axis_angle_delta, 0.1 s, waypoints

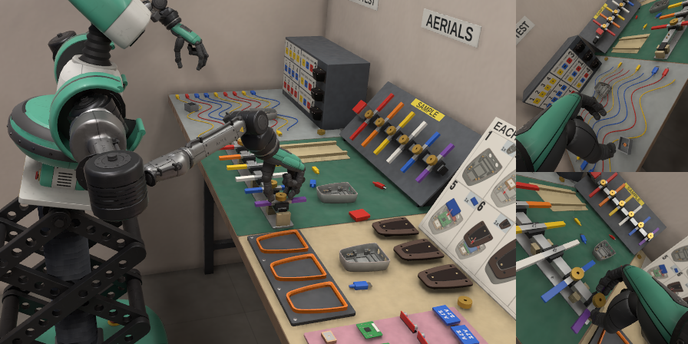R 462 -289 73, -1 -1 -100, 95 30 -1, 33, tips 15 23 124, 24 70 125, 6 71 125, -10 41 61, -21 39 57. L 398 500 172, 0 1 -100, -90 43 0, 50, tips 15 -14 125, 24 -79 125, 7 -80 125, -10 -40 66, -21 -39 59. Base. Camera 64 -1384 670, 27 86 -42, 96 -28 4

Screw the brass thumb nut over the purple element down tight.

right position: 0.1 -0.1 0.2; rotation: 0.01 0.00 1.00 47.8; gripper: 3.3; thumb: 0.0 0.0 0.0; index: 0.0 0.0 0.0; middle: 0.0 0.0 0.0; ring: 0.0 0.0 0.3; little: 0.0 0.0 0.2
left position: 0.1 0.0 0.2; rotation: -0.45 0.22 -0.86 0.7; gripper: 5.0; thumb: 0.0 0.1 0.0; middle: 0.0 0.0 0.0; ring: 0.0 0.0 0.0; little: 0.0 0.0 0.0
base: 0.0 0.0 0.0
